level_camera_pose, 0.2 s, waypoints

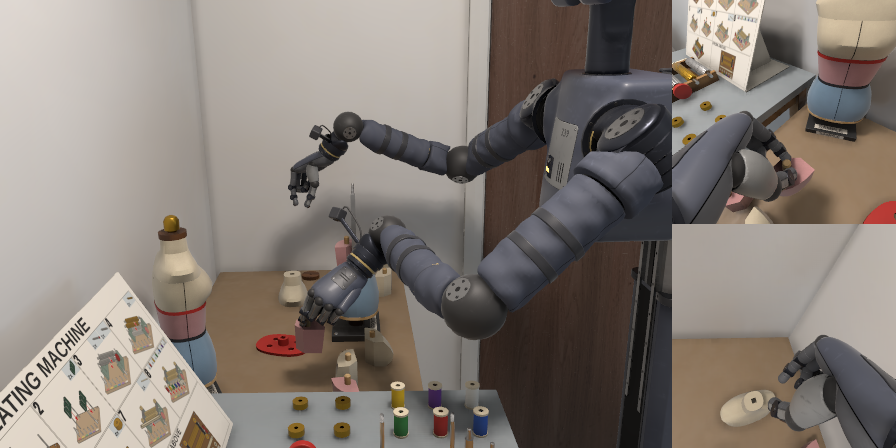R -100 419 1585, -15 97 -21, -81 0 59, 10, tips 15 29 124, 15 65 126, 6 43 74, -10 40 66, -22 39 60. L -71 533 1138, -46 84 29, 53 0 85, 0, tips 15 -37 124, 16 -59 125, 6 -45 63, -10 -43 56, -22 -42 51. Base. Camera 680, -1 29 96, 100 3 0
R475605646485597479419500559010t500500500i500500500m500500500r500500500l500500500 L482633534454584529553500585000t500500500i500500500m500500500r500500500l500500500 B500500500

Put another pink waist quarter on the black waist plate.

R475605646485596478419500558011 L489628543464584542576500565000t500493498i501507497
